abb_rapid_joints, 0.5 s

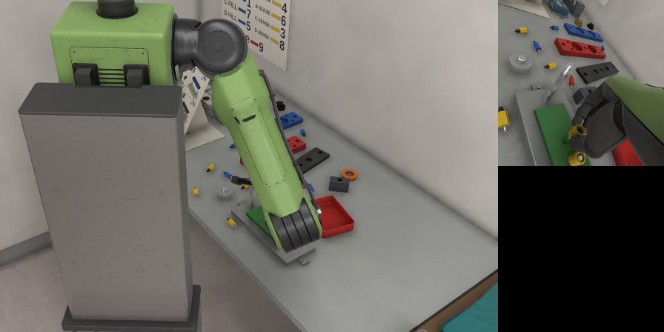R joints -35 25 113 -44 34, 288 -288 75, 0 0 -100, 97 -24 0, 11, tips 15 35 124, 23 62 125, 6 59 125, -10 42 56. Torso joints 892. Base. Camera -868 -221 1085, 80 -1 -60, 1 -100 2
MoveAbsJ [-34.9,24.6,112.8,-43.7,34.2], vmax, fine, tool0;
g_MoveTo 10.8;
Set_thumb [15.3,34.7,123.9];
Set_index [23.2,61.5,125.2];
Set_middle [6.1,59.4,124.9];
Set_ring [-10.0,42.4,55.9];
Set_torso [892.3];
Set_base [0.0,0.0,0.0];

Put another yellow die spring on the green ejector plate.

MoveAbsJ [-33.4,22.5,107.2,-39.4,31.5], vmax, fine, tool0;
g_MoveTo 0.0;
Set_thumb [15.6,41.8,121.9];
Set_index [22.6,57.6,124.1];
Set_middle [6.0,55.7,123.3];
Set_ring [-10.0,41.6,56.2];
Set_base [-0.3,0.0,0.0];
